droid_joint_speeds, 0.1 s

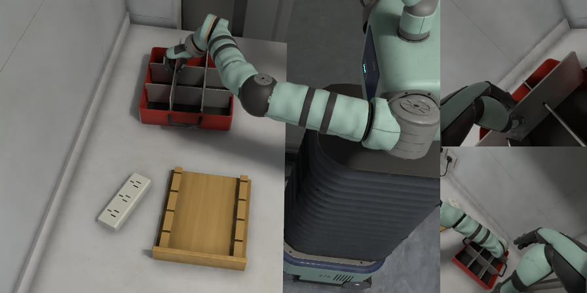R joints 147 62 -68 113 -116 128 -139, 349 -66 482, 0 0 -100, 100 0 0, 81, tips 13 -10 103, 18 89 104, 3 90 105. L joints 100 13 -82 62 75 -81 107, 624 -102 104, 5 -5 -100, -100 -4 -5, 0, tips 13 -34 104, 20 -45 105, 6 -45 105. Torso joints 184. Base. Camera 462 786 964, 0 -59 -81, -99 -10 7

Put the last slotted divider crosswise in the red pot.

[0.00, 0.00, 0.00, 0.00, 0.00, 0.00, 0.00, 0.00, 0.000, 0.000, 0.000, 0.000, 0.000, 0.000, 0.000, 0.000, 0.000, -0.10, -0.07, -0.04, -0.08, -0.13, 0.10, -0.01, 1.00, 0.000, 0.000, 0.000, 0.000, 0.000, 0.000, 0.000, 0.000, 0.000, 0.000, 0.000, 0.000, 0.00]
